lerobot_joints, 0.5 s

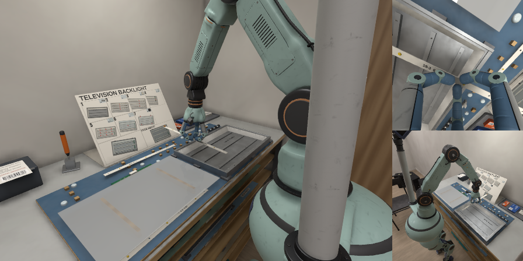R joints 17 28 113 6 31 -18, 420 -127 73, 1 1 -100, 100 -5 1, 11, tips 0 -14 130, 12 6 132, -12 6 132. Torso joints 287. Base. Camera -83 498 440, 58 -73 -37, -78 -62 1
{"j1.pos": 16.7, "j2.pos": 28.2, "j3.pos": 113.5, "j4.pos": 5.6, "j5.pos": 31.4, "j6.pos": -18.5, "grip.pos": 8, "thumb_x.pos": 0.0, "thumb_y.pos": -14.0, "thumb_z.pos": 130.4, "index_x.pos": 12.4, "index_y.pos": 5.6, "index_z.pos": 131.8, "middle_x.pos": -12.1, "middle_y.pos": 6.1, "middle_z.pos": 131.9, "t1.pos": 287.3, "forward.pos": 0.0, "left.pos": 0.0, "turn_left.pos": 0.0}

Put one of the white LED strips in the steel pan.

{"j1.pos": 23.6, "j2.pos": 30.0, "j3.pos": 110.3, "j4.pos": 6.9, "j5.pos": 33.5, "j6.pos": 17.8, "grip.pos": 0, "thumb_x.pos": 0.0, "thumb_y.pos": -14.3, "thumb_z.pos": 130.8, "index_x.pos": 9.2, "index_y.pos": 5.1, "index_z.pos": 130.0, "middle_x.pos": -9.1, "middle_y.pos": 5.5, "middle_z.pos": 130.2, "t1.pos": 287.3, "forward.pos": 0.0, "left.pos": -0.2, "turn_left.pos": 0.0}
